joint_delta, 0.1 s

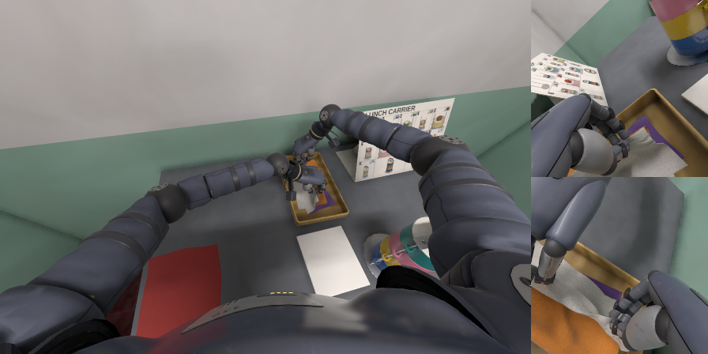R joints 70 40 -85 66 101 -67 -68, 585 -252 87, -2 -25 -97, 4 97 -25, 0, tips 15 44 122, 21 55 126, 4 53 124, -12 49 122, -28 51 109. L joints 57 -2 -84 71 81 -38 -32, 435 -245 90, -1 -24 -97, 3 97 -24, 0, tips 16 -44 122, 21 -58 125, 4 -58 125, -13 -53 122, -28 -56 109. Torso joints 746. Base. Head -9 54. Camera 122 -11 667, 58 -9 -81, -15 -99 0

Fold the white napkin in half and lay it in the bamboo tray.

R506503502521497503530500t502511496i500490496m500498499r500500500l500500500 L514525497534514492501500t500492497i499507498m500504499r500500500l500500500 T498 E500499
